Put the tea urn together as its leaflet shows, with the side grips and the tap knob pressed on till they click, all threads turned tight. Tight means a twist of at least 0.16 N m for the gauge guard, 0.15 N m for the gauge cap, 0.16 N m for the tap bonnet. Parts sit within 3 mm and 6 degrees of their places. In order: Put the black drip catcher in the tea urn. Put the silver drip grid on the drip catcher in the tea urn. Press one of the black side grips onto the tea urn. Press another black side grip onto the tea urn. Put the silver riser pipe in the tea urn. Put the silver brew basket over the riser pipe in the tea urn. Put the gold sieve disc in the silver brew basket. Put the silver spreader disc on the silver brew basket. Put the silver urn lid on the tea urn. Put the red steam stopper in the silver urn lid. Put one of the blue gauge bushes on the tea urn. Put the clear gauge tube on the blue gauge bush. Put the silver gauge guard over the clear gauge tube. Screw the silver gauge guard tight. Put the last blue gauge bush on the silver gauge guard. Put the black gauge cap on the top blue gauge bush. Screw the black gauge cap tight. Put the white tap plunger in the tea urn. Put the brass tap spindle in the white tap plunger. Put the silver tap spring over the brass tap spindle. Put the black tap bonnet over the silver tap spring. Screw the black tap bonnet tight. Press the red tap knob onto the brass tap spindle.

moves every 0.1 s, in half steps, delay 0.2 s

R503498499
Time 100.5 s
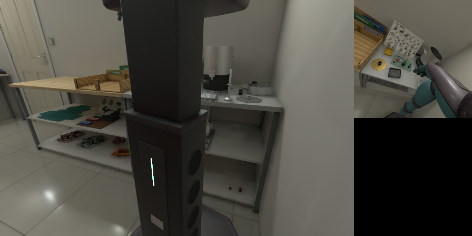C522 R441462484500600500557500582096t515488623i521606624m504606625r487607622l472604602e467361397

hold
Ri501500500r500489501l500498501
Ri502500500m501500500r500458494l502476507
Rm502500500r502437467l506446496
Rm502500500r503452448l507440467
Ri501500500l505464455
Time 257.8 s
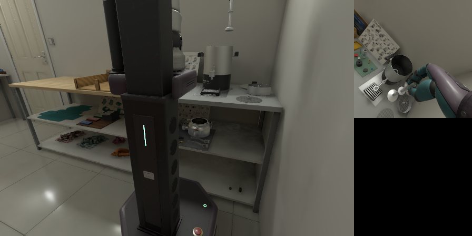C522 R573432513501600501512499599001t515538624i524556625m506554625r490542556l478542551e495408453

R501514636502512501500e526542583
R501540630503512499500e516542575
R500562621503512499500e507538566
R499582606503512499500e495534557
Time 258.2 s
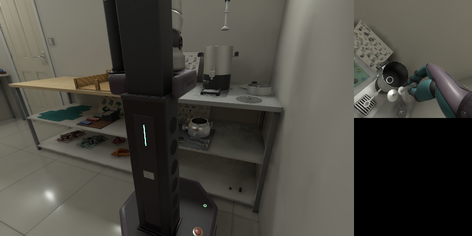C522 R574431536500600501519499598001t515538624i524556625m506554625r490542556l478542551e501414467

R499598593503512499500e484530552
R500612578501512498500i497490496m500494497
R502620566501512498500
R500626559500512500500
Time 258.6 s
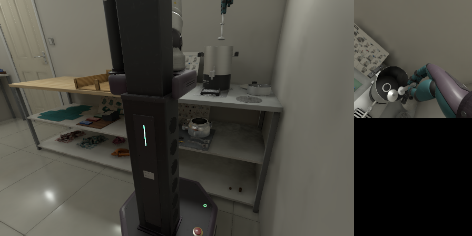C522 R574445554501600501525498597001t515538624i524556625m506554625r490542556l478542551e501420477

R502628556502512501500
R501626551503512499500e482534545
R501620545501510498500e482536545
R501602534501508498500e487532538
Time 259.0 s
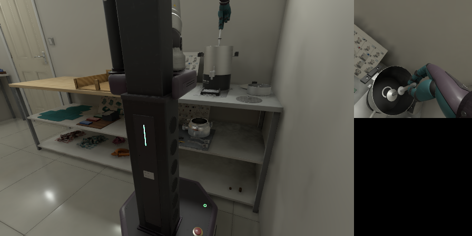C522 R574465564500600502532498595002t515538624i524556625m507554625r490542556l478542551e498424484

R500576519e491522525
R500550506
hold
hold
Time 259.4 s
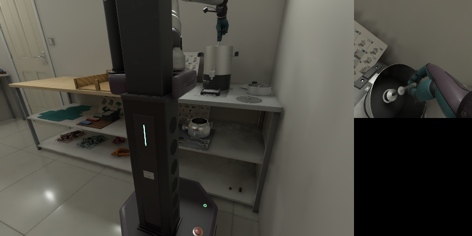C522 R574482570501600502536498593002t515538624i523556625m507554625r490542556l478542551e495429490

hold
hold
hold
hold
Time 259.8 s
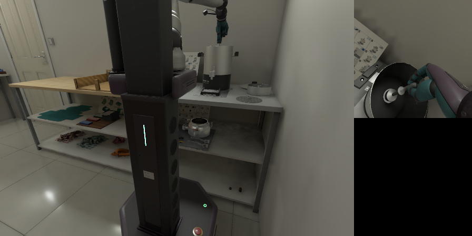C522 R574484570501600502536498593002t515538624i523556625m507554625r490542556l478542551e495430490

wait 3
R501498496
hold
Rt500514495m499495498
hold
hold
R501508496503500497500
R499520496506500494500
